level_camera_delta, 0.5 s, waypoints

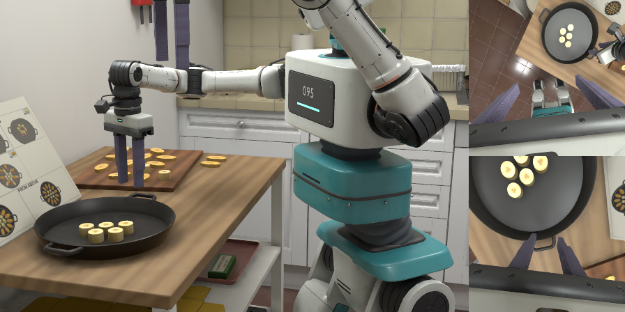R -255 469 1524, -1 100 0, -75 0 66, 48. L -124 151 1293, 0 100 0, -37 0 93, 128. Base. Camera 556, 0 26 97, 100 1 0

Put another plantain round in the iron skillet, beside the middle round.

R493499696500467499500 L500500500500500500500 B500500500
